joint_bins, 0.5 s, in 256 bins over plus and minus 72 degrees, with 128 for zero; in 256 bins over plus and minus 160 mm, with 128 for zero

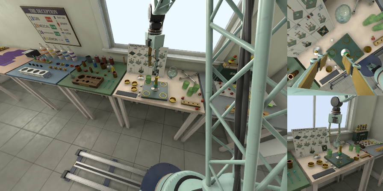R joints -24 33 90 0 57 68, 773 337 223, 1 0 -100, -69 -72 0, 68. Torso joints 32. Base. Camera 56 230 659, 64 16 -75, 25 -97 0

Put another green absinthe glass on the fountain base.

141 119 139 128 125 108 107 128 128 128 128
